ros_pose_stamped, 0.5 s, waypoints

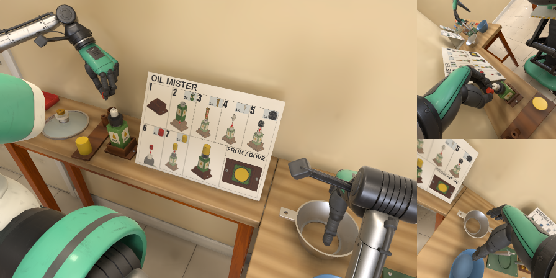R 352 -510 246, 0 0 -100, 100 0 0, 96, tips 15 -12 123, 21 106 124, 4 106 125, -13 107 122, -28 104 102. L 501 166 221, 1 0 -100, 16 99 0, 6, tips 15 -35 124, 24 -59 126, 7 -53 125, -10 -42 56, -22 -42 51. Base. Camera -27 -414 705, 67 30 -68, 43 -90 3
right_pose: {position: {x: 0.3523, y: -0.5102, z: 0.2456}, orientation: {x: 0.707, y: 0.707, z: 0.000, w: 0.000}}
right_gripper: {position: 0.0960}
right_thumb: {thumb_x: 0.0149, thumb_y: -0.0120, thumb_z: 0.1231}
right_index: {index_x: 0.0211, index_y: 0.1056, index_z: 0.1242}
right_middle: {middle_x: 0.0039, middle_y: 0.1063, middle_z: 0.1253}
right_ring: {ring_x: -0.0126, ring_y: 0.1067, ring_z: 0.1216}
right_little: {little_x: -0.0282, little_y: 0.1043, little_z: 0.1022}
left_pose: {position: {x: 0.5012, y: 0.1656, z: 0.2212}, orientation: {x: 0.082, y: 0.997, z: 0.001, w: 0.006}}
left_gripper: {position: 0.0061}
left_thumb: {thumb_x: 0.0152, thumb_y: -0.0350, thumb_z: 0.1242}
left_index: {index_x: 0.0245, index_y: -0.0590, index_z: 0.1259}
left_middle: {middle_x: 0.0067, middle_y: -0.0533, middle_z: 0.1254}
left_ring: {ring_x: -0.0097, ring_y: -0.0422, ring_z: 0.0558}
left_little: {little_x: -0.0220, little_y: -0.0422, little_z: 0.0507}
base: {forward: 0.0000, left: 0.0000, turn_left: 0.000}

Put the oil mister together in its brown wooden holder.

right_pose: {position: {x: 0.3524, y: -0.5101, z: 0.2457}, orientation: {x: 0.707, y: 0.707, z: 0.000, w: 0.000}}
left_pose: {position: {x: 0.4908, y: 0.1370, z: 0.2024}, orientation: {x: 0.078, y: 0.997, z: -0.002, w: 0.002}}
left_gripper: {position: 0.0000}
left_thumb: {thumb_x: 0.0162, thumb_y: -0.0462, thumb_z: 0.1207}
left_index: {index_x: 0.0228, index_y: -0.0514, index_z: 0.1227}
left_middle: {middle_x: 0.0059, middle_y: -0.0494, middle_z: 0.1233}
left_ring: {ring_x: -0.0107, ring_y: -0.0432, ring_z: 0.0558}
left_little: {little_x: -0.0216, little_y: -0.0419, little_z: 0.0511}
base: {forward: 0.0000, left: -0.0005, turn_left: 0.000}
